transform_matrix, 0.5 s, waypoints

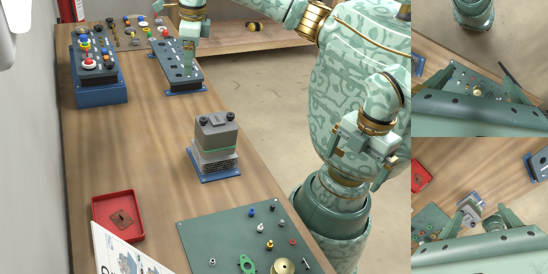R 470 -309 285, -1 -2 -100, -65 -76 2, 80. L 340 138 198, 0 -1 -100, 0 100 -1, 110. Base. Camera 958 368 740, -49 -59 -65, -80 59 6
right matrix: 0.759 -0.651 -0.006 0.470 -0.651 -0.759 -0.018 -0.309 0.007 0.018 -1.000 0.285; gripper: 0.080
left matrix: -1.000 -0.001 0.001 0.340 -0.001 1.000 -0.008 0.138 -0.001 -0.008 -1.000 0.198; gripper: 0.110
base: 0.000 0.000 0.000

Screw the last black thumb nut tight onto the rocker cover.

done
